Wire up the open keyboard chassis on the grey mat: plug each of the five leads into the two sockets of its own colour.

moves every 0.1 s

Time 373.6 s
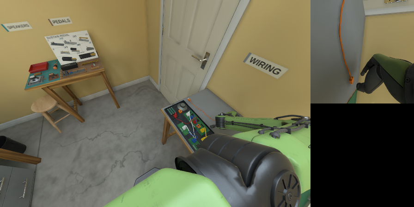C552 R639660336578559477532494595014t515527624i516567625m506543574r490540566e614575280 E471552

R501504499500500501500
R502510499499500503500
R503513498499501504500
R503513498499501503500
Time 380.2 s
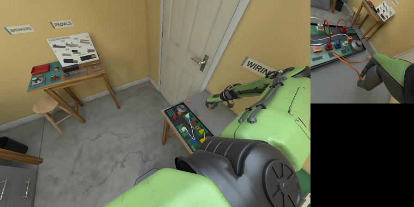C552 R603656366519598497420517557003t515535624i515560626m507545563r490544555e602552309 E471552

R483480480482500519500t502514495i503485495r500500501
R479479474480502521500t502517494i503482494
R478480468480505522500t502519493i503480492
R478484464480509523500t502521492i503477491
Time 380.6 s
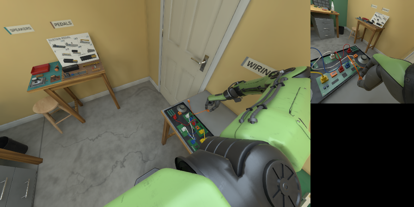C552 R594648353488594470419508558003t515535624i515560626m507545563r490544556e602552308 E471552

R477495462483514523500t503524491i505475490
R476507463485518521500t503526489i505473488
R476519466489521518500t503523491i505476490
R479526471491523514500t502515495i503484494r500500499
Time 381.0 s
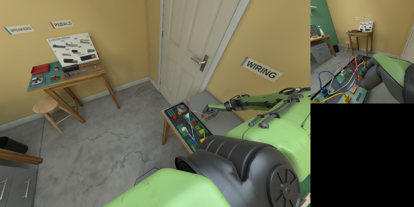C552 R583652338452579461436500577002t515535624i515560626m507545563r490544556e610560296 E471552

R483528478494522510500t501512496i502486496
R488526485496518505500
R493521492500511501500
R498514498502506498500t502514496i503484495
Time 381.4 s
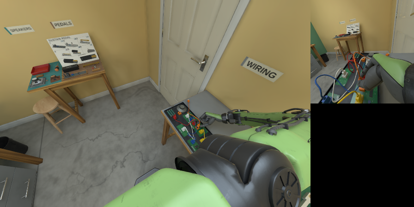C552 R578661333440574471455499590003t515535624i515561627m507545563r490544555e613570283 E471552

R500508501t501512496i502485495
Rt501513496
R501500500500500499500i502486495
R500499500
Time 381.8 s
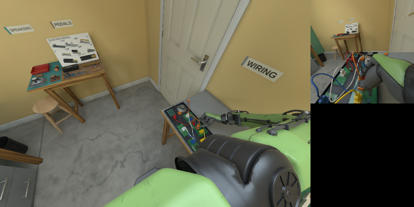C552 R578662333440575472457499590003t515535624i515560626m507545563r490544555e614571282 E471552

hold
hold
R501501500501499499500
R501502499502498498500
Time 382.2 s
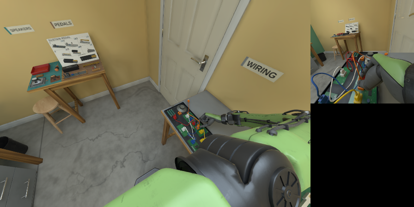C552 R578663333442576472456499590003t515535624i515560626m507545563r490544555e614571282 E471552

R500502499
R499503499501500499500
R499503499501501499500
R500503499
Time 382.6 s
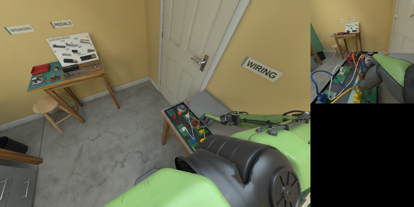C552 R578664333443578474456498590003t515535624i515560626m507545563r490544555e614571282 E471552

R500503500501501499500
Rt501514495i503485495r500500501
Rt501517494i503482494
R501501499t501519493i504480493
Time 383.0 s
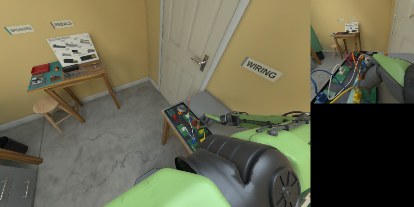C552 R578664333443578475456498590003t516535624i516560626m507545563r490544556e614572282 E471552

R501501498t501521492i504477491
Rt501524490i503475489
R499501499t502526489i499473487
R497501500
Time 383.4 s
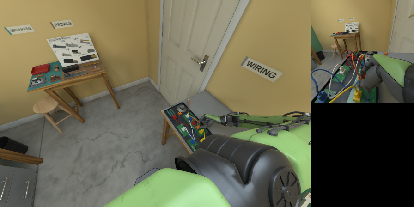C552 R578664333443578475457498590002t515536624i517560626m507545563r490544556e614572282 E471552

Rt504525490
R501502500i505473488
hold
hold
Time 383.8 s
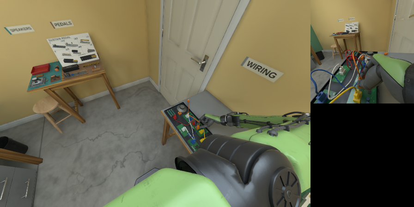C552 R578665333443578475457498590002t516535624i515560626m507545563r490544556e614572281 E471552

hold
hold
R500502500
R499502500
R499503499500501499500
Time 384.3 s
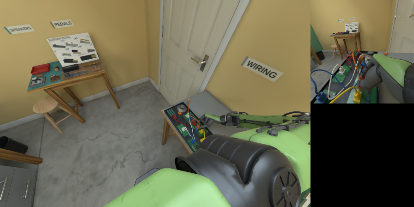C552 R578664333443578475456498590002t516535624i516559626m507545563r490544556e614572282 E471552

R501503498
R502503498
R502504499501501499500
R502505499
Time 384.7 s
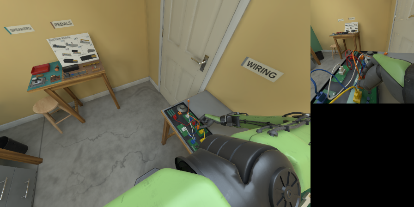C552 R578665333443579476457497590002t516535624i516560626m507545563r490544556e614572281 E471552

hold
R500505499500501499500
hold
R501504498
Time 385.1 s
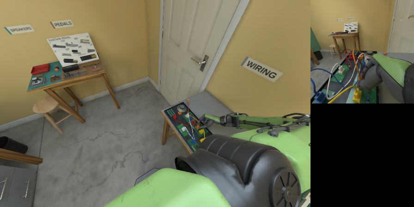C552 R578666333444579477458497591002t516535624i516560626m507545563r490544556e614573281 E471552

hold
R501503498
hold
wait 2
R502503499
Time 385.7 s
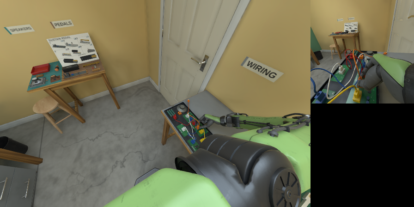C552 R578666333444579477458497591002t516535624i515560626m507545563r490544556e614573280 E471552

R502504498500501499500
R501505497t502526489
R502505497
R503505497500501499500
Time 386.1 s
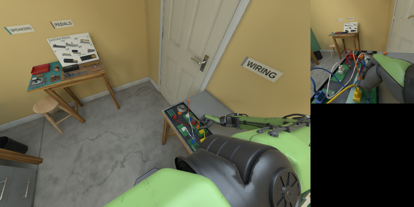C552 R579666333444580477458496591002t516536624i515560626m507545563r490544556e614573280 E471552

R503505498
R503506499500501498500
hold
R502505498
Rt499524490
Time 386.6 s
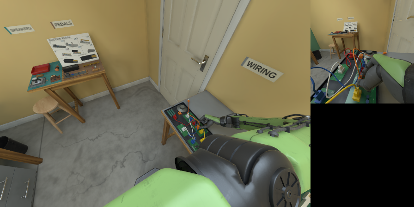C552 R579667333445580478458496591002t517536624i515561626m507545563r490544556e614573280 E471552

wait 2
R501504499
R500503499
R500503500
Rt499519493i504478492
R500502500t500507498i501493498
Rt500499500i499501500
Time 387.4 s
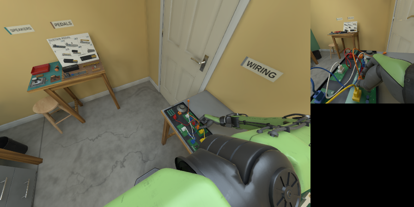C552 R578667333445580478458497591003t517535624i516561626m507545563r490544556e614573280 E471552

Rt500498500i499502500
Rt500498500i500503500
Rt500497500i500504500
Rt499494500i500505499m500499505r500498504
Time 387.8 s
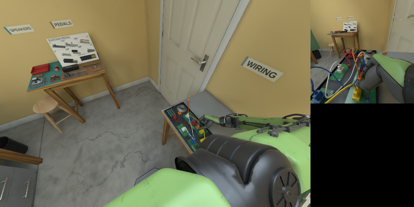C552 R578667333445580478459497591008t517532624i515565626m507545563r490544556e614573280 E471552

Rt498494500i499503499m500499504r500497506
Rt498493500i500501499m500499507r500497507
R500500499t498492501i500499500r500499505
R501499499500500501500t498492501m500501504r500500504
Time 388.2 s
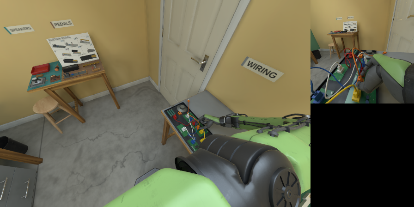C552 R578667333445580478459497591010t515530623i515567625m507543570r490540564e614573280 E471552

R503494500499499502500m500500502
R507488502498497503500t499492501m499500502
R510483504497495504500m499500502
R511481504497496505500t501495501m500500502
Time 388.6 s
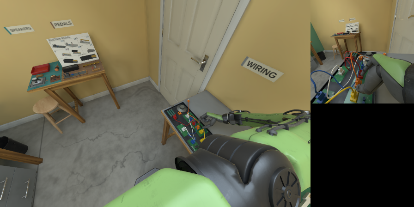C552 R581661334442577472455498589018t514522624i515566626m506543573r490540566e614571283 E471552

R507487503498497503500t501503500
Rt501505500m500500501
Rt501505500
hold
